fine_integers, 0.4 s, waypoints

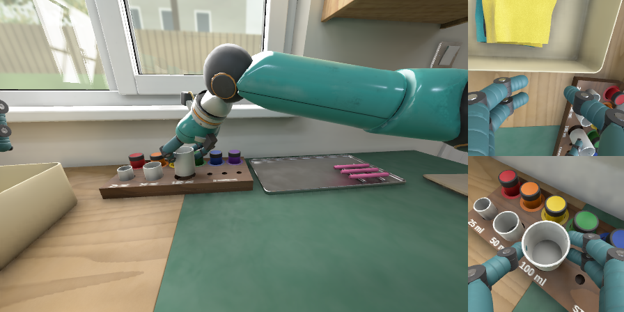R 578 26 91, 60 38 -71, 54 -84 0, 46, tips 0 -31 145, 12 31 147, -12 31 146. L 446 264 163, 18 -1 -98, 98 0 18, 42, tips 0 30 145, 12 -29 147, -12 -29 147. Base. Head -12 22. Camera 199 -19 233, 91 -19 -37, -21 -98 0
57820,2574,9064,-26076,-7598,-10835,4553,0,-3144,14538,1151,3120,14681,-1152,3117,14646,44640,26428,16343,21282,21228,1800,4204,0,3021,14533,1151,-2914,14657,-1152,-2873,14685,0,0,0,-2094,3835

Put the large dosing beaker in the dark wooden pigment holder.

57901,2818,8886,-26067,-7598,-10847,3070,0,-2531,14420,1151,2694,14630,-1152,2700,14591,44641,26429,16346,21281,21226,1799,4177,0,3005,14527,1152,-2964,14674,-1152,-2863,14691,-5,27,1,-2086,3853
